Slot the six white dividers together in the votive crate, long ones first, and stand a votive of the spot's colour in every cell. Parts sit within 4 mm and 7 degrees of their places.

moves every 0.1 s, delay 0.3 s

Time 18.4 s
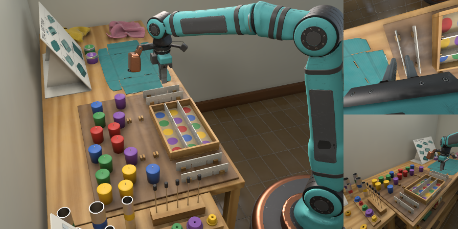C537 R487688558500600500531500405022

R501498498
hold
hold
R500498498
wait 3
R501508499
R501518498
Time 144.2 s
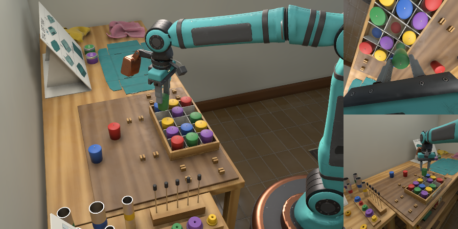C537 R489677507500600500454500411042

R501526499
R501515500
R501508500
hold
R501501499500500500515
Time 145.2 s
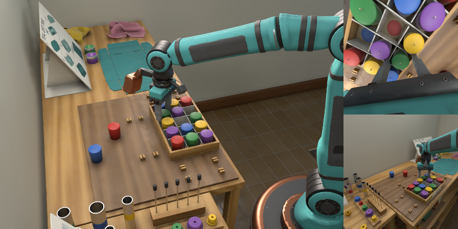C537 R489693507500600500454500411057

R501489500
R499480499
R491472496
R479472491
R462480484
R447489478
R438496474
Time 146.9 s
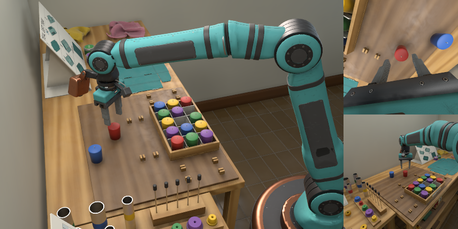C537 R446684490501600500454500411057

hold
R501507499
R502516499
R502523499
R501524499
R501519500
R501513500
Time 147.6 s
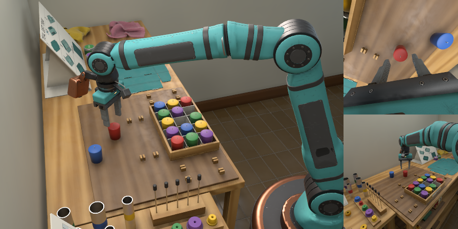C537 R446686490500600500454500411057

R501506500
hold
hold
R501499499500500500482
hold
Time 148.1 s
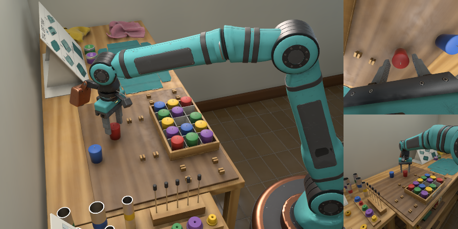C537 R446694490500600500454500411057

hold
R501499500
R501498500
R501491500
R501480500
R504463500
R509451501
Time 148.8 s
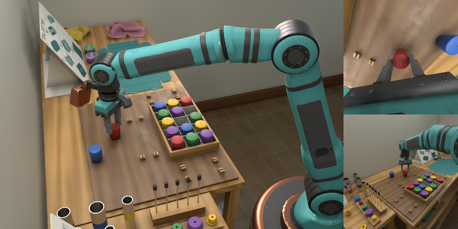C537 R446694490500600500454500411042

R523451503
R538459505
R553474508
R562486509
R567495510
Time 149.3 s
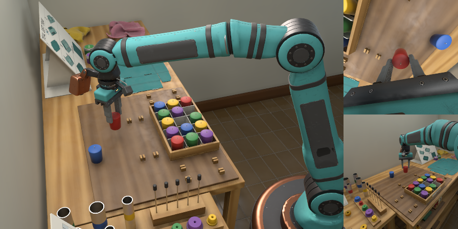C537 R449681490500600500454500411042

R568499510
R568499510
R568499510
R567499509
R564500509
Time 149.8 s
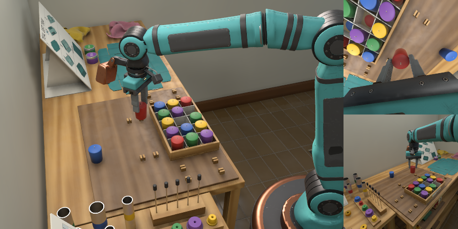C537 R473675494500600500454500411042

R553500507
R539499505
R522499503
hold
hold
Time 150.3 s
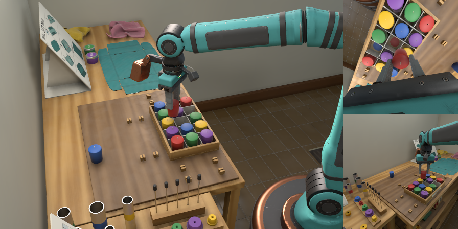C537 R500675498500600500454500411042

hold
R501510500
R501522500
R501537500
R501542500
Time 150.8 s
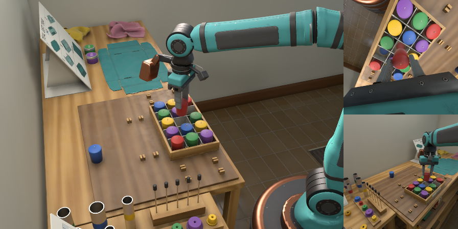C537 R505676499500600500454500411042

R501536500
R501526500
R501515500
R501508499
hold
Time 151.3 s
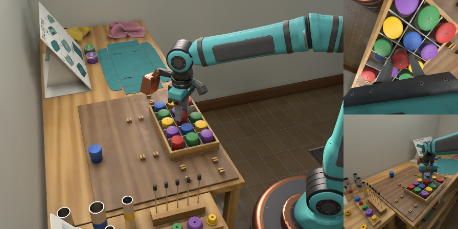C537 R505691499500600500454500411042

R501500499500500500515
hold
hold
R501499500
hold
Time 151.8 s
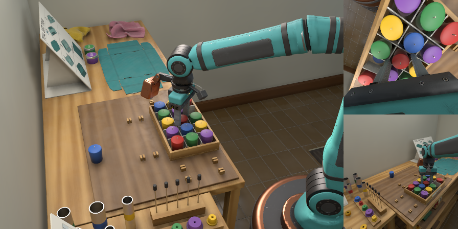C537 R505693499500600500454500411057

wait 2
R501490500
R499481499
R492473495
R482472489
R466479481
R452488474
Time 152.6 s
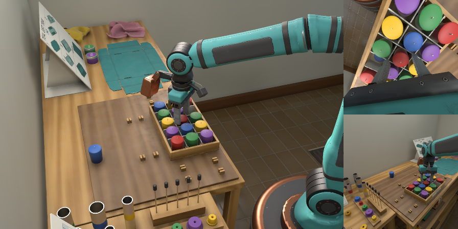C537 R505690499500600500454500411057

R443496469
R439499466
R439500466500500501500
R439500466
R439500467
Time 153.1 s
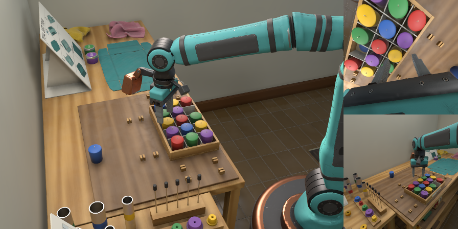C537 R486684489501600500454500411057

R439500466
R439500466
R439500467
R439500467
R442500469
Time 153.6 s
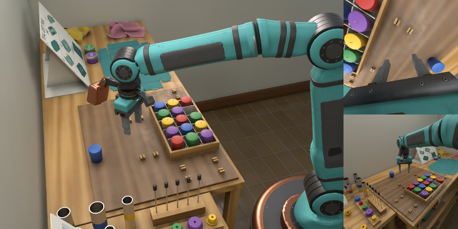C537 R462684476500600500454500411057

R452500474
R465499481
R481498489
R492498495
hold
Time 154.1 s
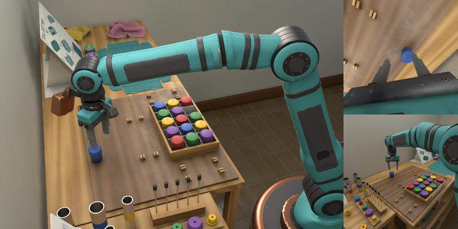C537 R438684463500600500454500411057

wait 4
R501499501
R501499502
hold
hold
hold
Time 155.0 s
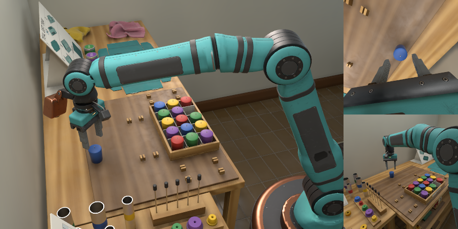C537 R435684461500600500454500411057

R502507500
R502516500
R502523500
R501524500
R501519500
R501513500
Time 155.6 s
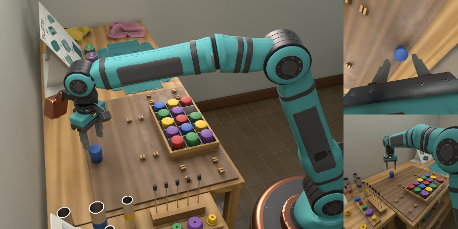C537 R435688462500600500454500411057

hold
R501502500
hold
R501499500500500500482
hold
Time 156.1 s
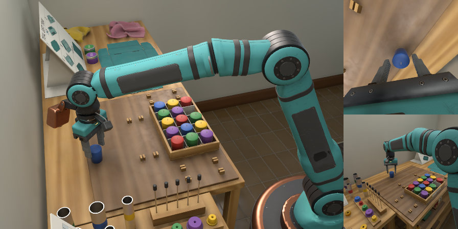C537 R435694462500600500454500411057

hold
hold
R500497500
R500490500
R501479500
R504463502
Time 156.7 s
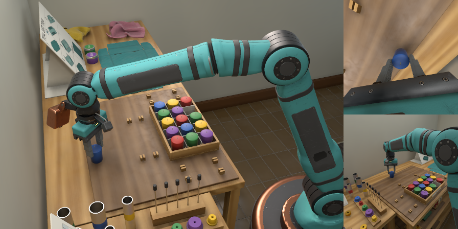C537 R435695461500600500454500411042

R509451505
R520451514
R534459523
R546474531
R553486536
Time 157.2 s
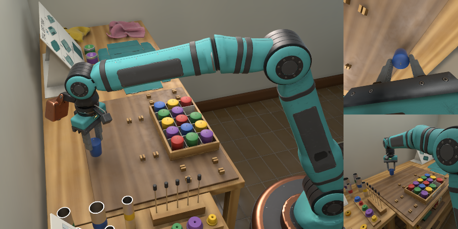C537 R436683462500600500454500411042

R556495538
R557499539
R558499539
R558499539
R558499539
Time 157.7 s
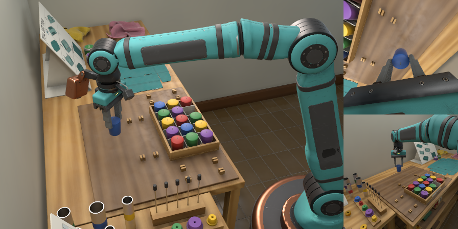C537 R453675474500600500454500411042

R558499539
R558499538
R557499538
R557499538
R557499538
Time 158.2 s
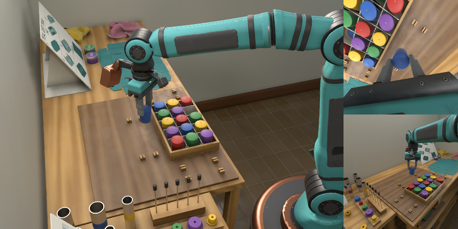C537 R477675490500600500454500411042

R557499538
R555499537
R546499530
R534498522
R519498512
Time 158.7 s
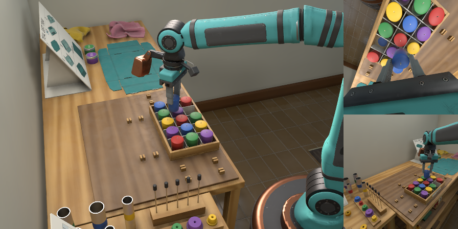C537 R500675507499600500454499411042

hold
hold
R501499500
hold
hold
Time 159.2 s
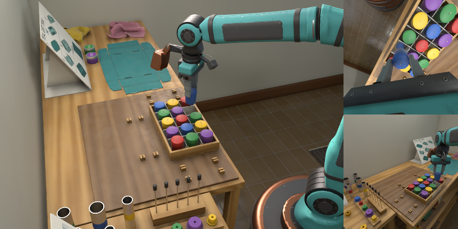C537 R514675516500600500454500411042

R501511499
R501523499
R501537499
R500542499
R501537499
R501526499
R501514500
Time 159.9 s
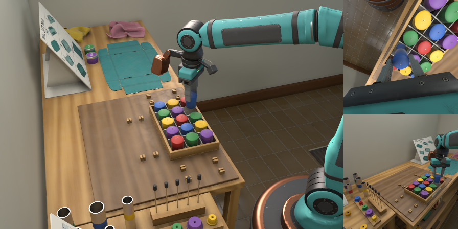C537 R514683516500600500454500411042

R501508500
hold
R501501499500500500515
hold
hold
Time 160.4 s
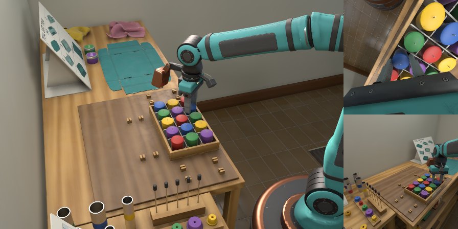C537 R514693516500600500454500411042

hold
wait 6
R501490499
R501480498
R500462497
R500448494
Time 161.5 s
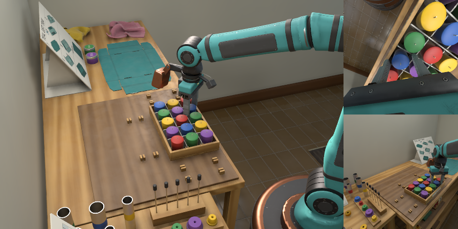C537 R514693515500600500454500411057

R500440487
R499437479
R498440472
R498444468
R499455472
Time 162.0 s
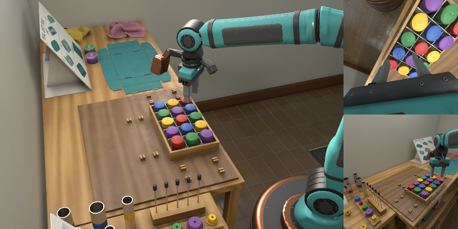C537 R513673512500600500454500411057

R499467478
R499482487
R500491494
R501497498
hold
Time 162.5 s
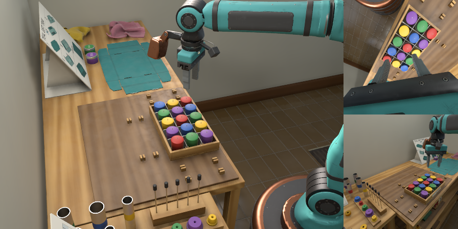C537 R512656502500600500454500411057

hold
hold
hold
hold
hold
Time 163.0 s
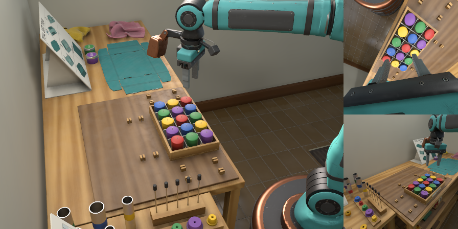C537 R512655501500600500454500411057

hold
hold
hold
hold
hold
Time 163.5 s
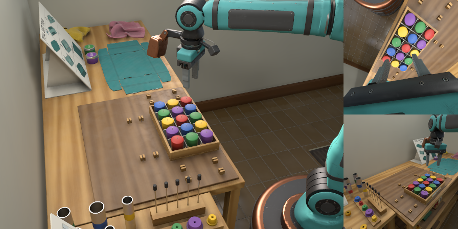C537 R512655501500600500454500411057

done
